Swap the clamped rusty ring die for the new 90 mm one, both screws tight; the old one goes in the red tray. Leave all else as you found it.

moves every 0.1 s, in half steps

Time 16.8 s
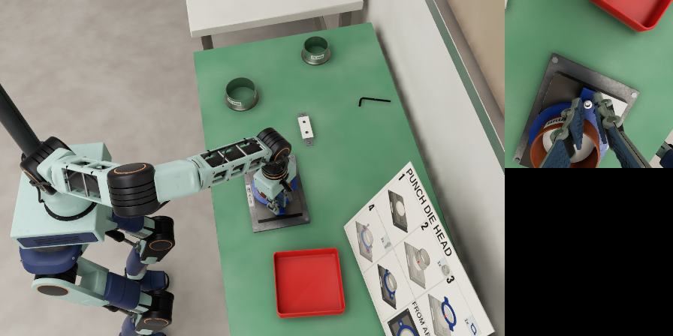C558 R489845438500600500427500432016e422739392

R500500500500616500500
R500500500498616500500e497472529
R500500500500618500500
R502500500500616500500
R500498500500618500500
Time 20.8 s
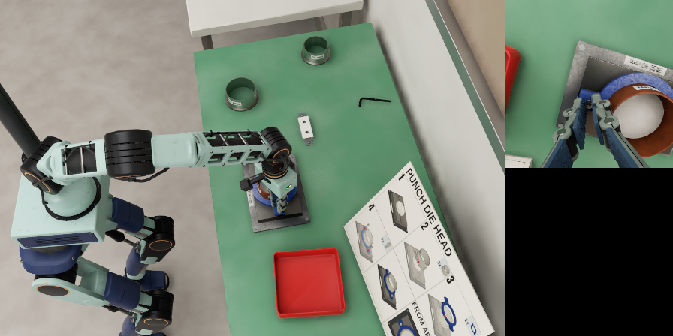C558 R489844438500600500426500568010e422729404

R498500498500382500500
R498500498500382502500
R498500498500384502500e502530465
R498500498500386500500
R498500498500382500500
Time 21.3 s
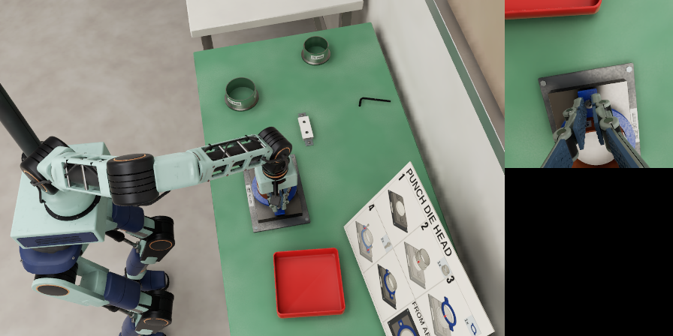C558 R489844438500600500407500463010e422736394

R498500498500386500500e503532471
R498500498500406500500
R498500498500436500510
R498500498500490502505
R500500498500542502500
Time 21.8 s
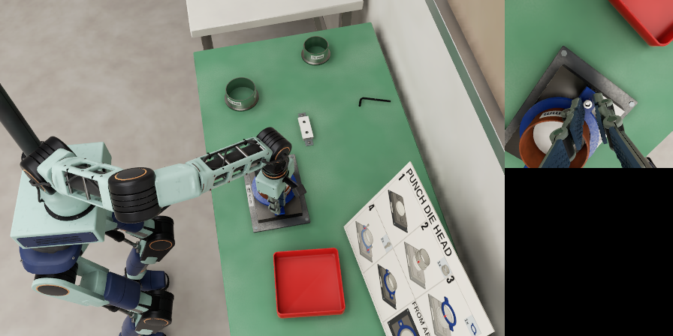C558 R489844437500600500450500413017e422741390

R502500502500582500500e499482516
R500500500500604500500
R500500500500614500500
R500500500498616500500e497472529
R500500500498618500500
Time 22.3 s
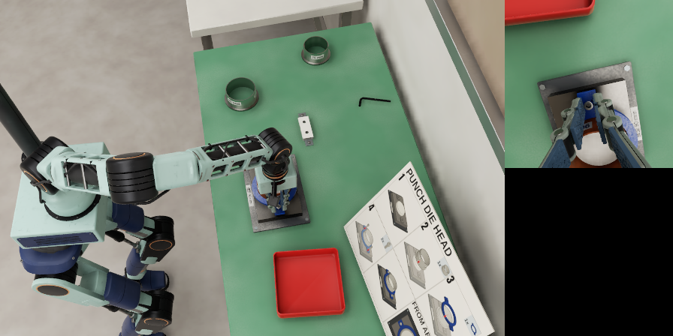C558 R489844437500600500402500480016e422735396

R500500502500618500500
R500498502500616500500
R500498500500618500500e498476531
R500500500500618500500
R500500500500616500500
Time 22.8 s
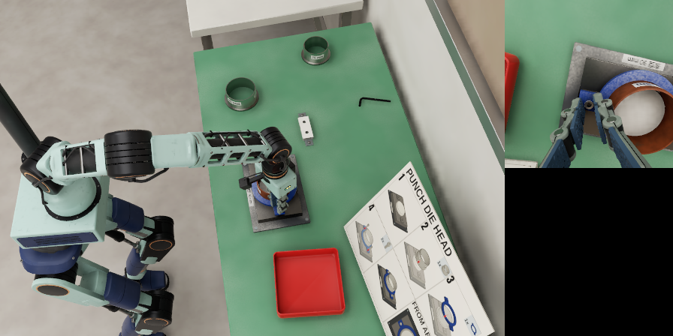C558 R489844437500600500449500586016e422728406

R500500500500618500500
R500500500500616500500e498484533
R500500500500618500500
R500500500500616500500
R500498500500616500500
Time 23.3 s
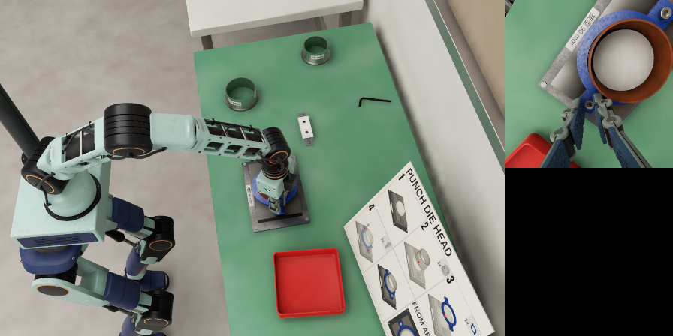C558 R489844437500600500546500589016e421723416

R500500500500616500500e498490535
R500500500500618500500
R500500502500618500500
R500498502500616500500
R500500500500616500500e500494535
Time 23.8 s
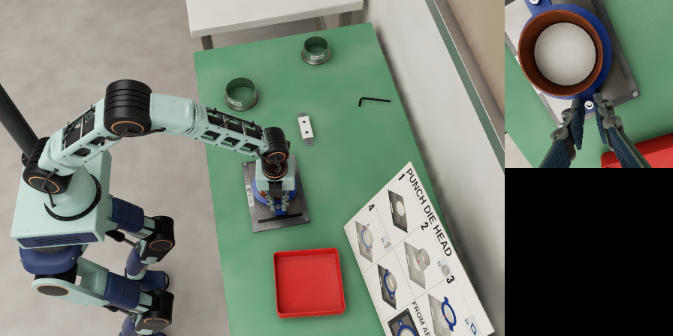C558 R489844438500600500599500486016e421720427

R500500500500616500500
R500500500498612500500
R500500500498592500500
R500500500500564500500
R500500500500534500500
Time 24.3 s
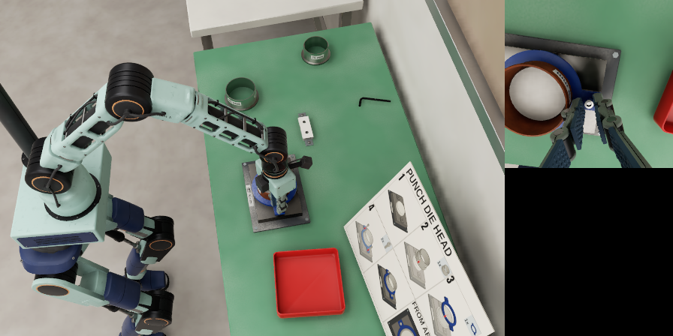C558 R489844437500600500549500413016e421719436

R500500500500512500500
hold
hold
hold
R500500500500474500491e501500484
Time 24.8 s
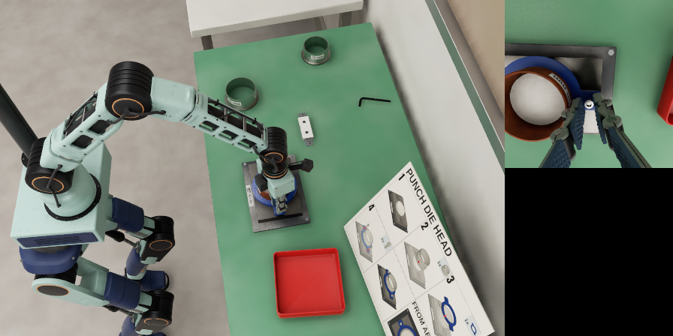C558 R489844437500600500544500410016e421719436

R500500500500444500500
R500500500500416500500
R500500500500394500500
R500500500500386500500
R498500500500384500500e500506457
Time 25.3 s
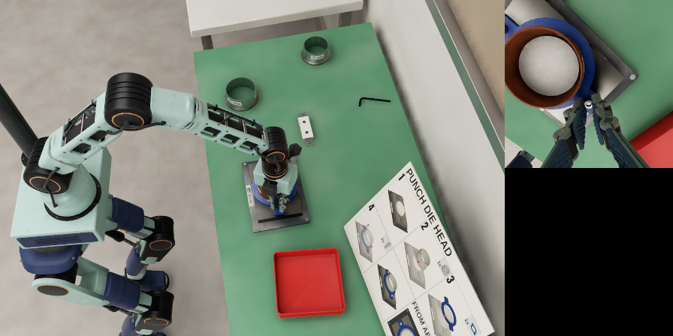C558 R489844437500600499596500471011e421720429

R498500500500382500500
R498500500502384502500
R498500500500382502500
R498500500500382502500
R498500500500382502500e502516455
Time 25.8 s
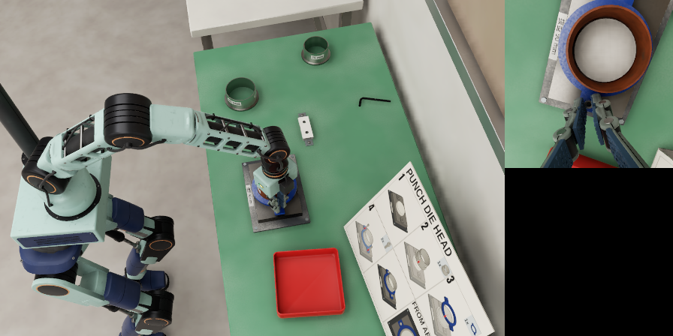C558 R489844437500600499567500574010e421722418

R498500500500384502500
R498500498502384502500
R498500498500382502500
R498500498500382500500e502520459
R498500498500384500500
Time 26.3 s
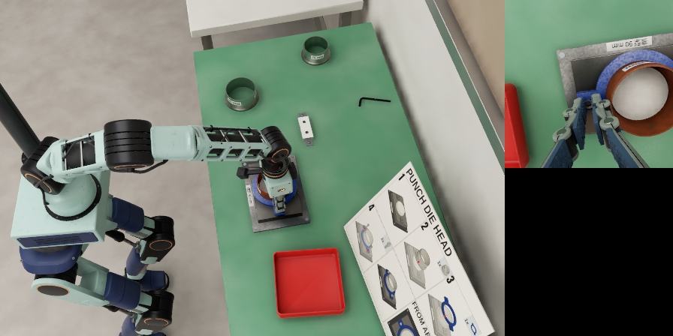C558 R489844438500600499462501592010e421726407

R498500498500384502500
R498500498500384502500e503528461
R498500498500384502500
R498500498500384500500
R498500498500384500500e502530465
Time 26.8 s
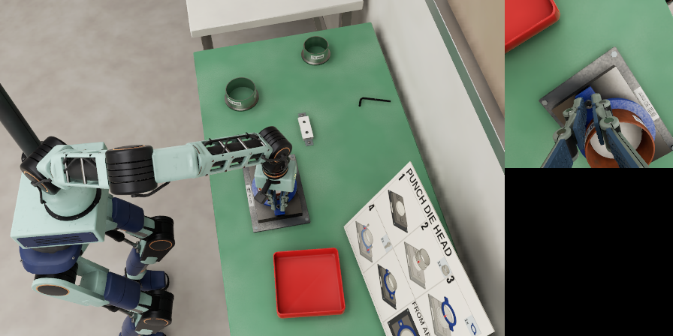C558 R489844438500600500400500507010e422733398

R498500498500382502500
R498500498500382502500
R498500498500386500500
R498500498500406500500e501528475
R498500498500436500510
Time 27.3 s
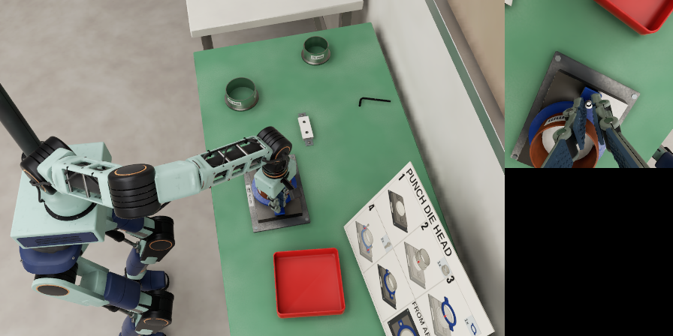C558 R489844438500600500438500422010e422741390

R498500498500490500505
R498500500500540502500
R500500502500580502500
R502500500500606500500e498474523
R500500500500614498500
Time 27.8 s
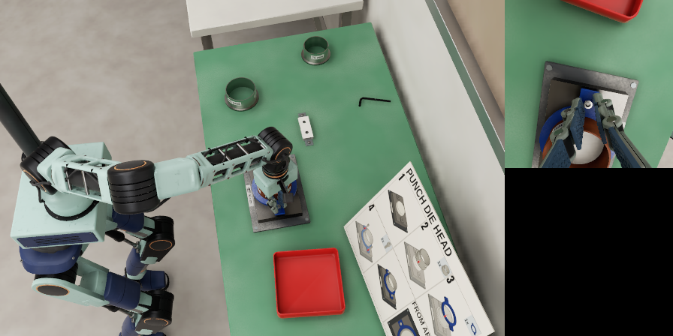C558 R489844437500600500414500450016e422738393

R500500500500616500500
R500500500500618500500e500474531
R500500500500616500500
R500500500500618500500
R500498502500616500500e498478535
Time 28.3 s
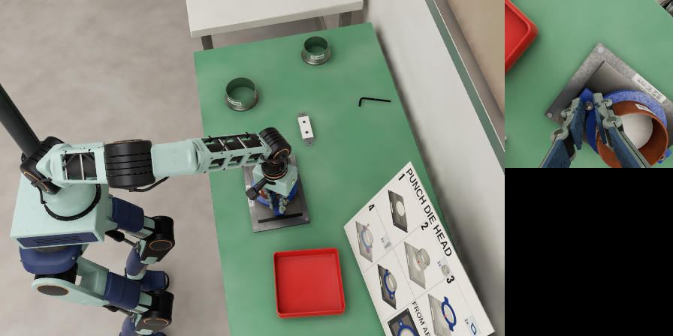C558 R489844437500600500411500546016e422730402

R500498500500616500500
R500500500500616500500
R500500500500616500500
R500500500500616500500e500484533
R500498500500618500500
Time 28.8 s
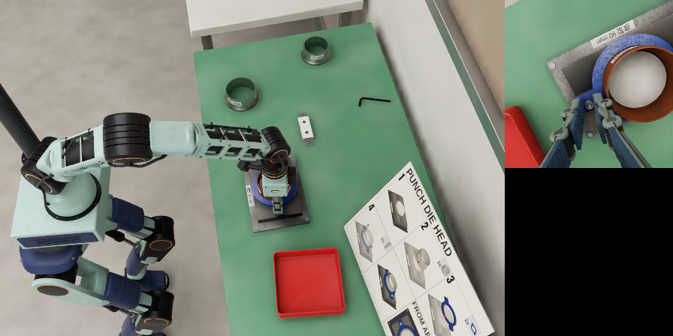C558 R489844437500600500513500599016e421724412

R500500500500618500500
R500500502500618500500
R500500500500616500500
R500498500500614500500e500492533
R500500500500618500500
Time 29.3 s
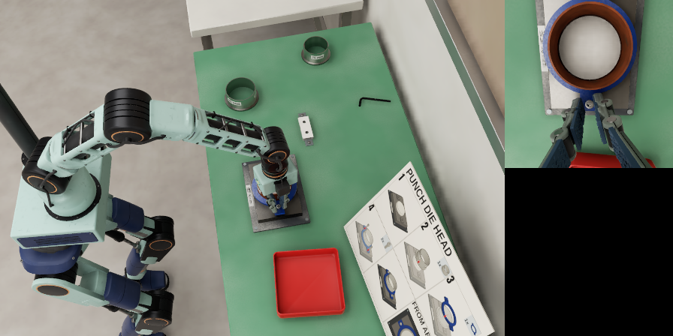C558 R489844437500600500591500542016e421721422

R500500500500618500500
R500500502500618500500
R500500500500614500500e500496535
R500500498500612500500
R500500500500592500500
